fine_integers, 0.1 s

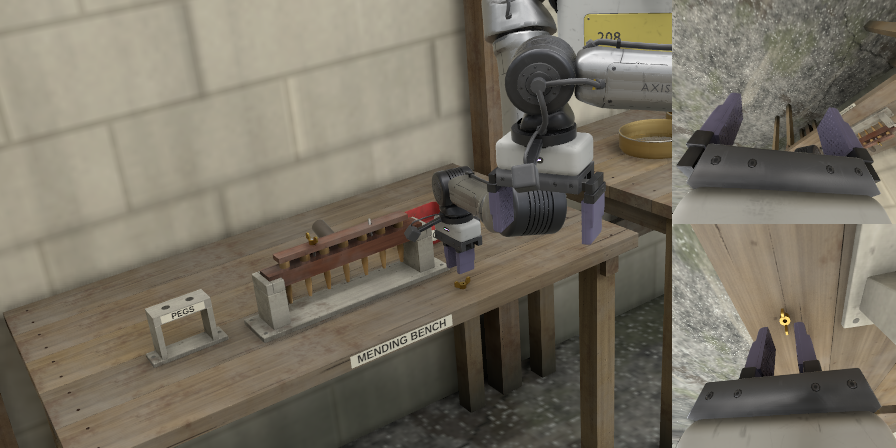R -36 -415 60, 0 0 -100, -46 -89 -1, 27. L 528 0 452, 0 0 -100, 0 -100 0, 94. Base. Camera 1373 335 862, -74 -55 -39, -55 82 -13
-3572,-41460,5952,-30461,7466,-52,2665,52751,-45,45181,31407,-3,-12,9400,0,0,0

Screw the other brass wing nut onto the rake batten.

-3596,-41511,5928,-30546,7160,-51,2665,52765,-43,45222,31407,-6,-8,9400,-3,-5,1
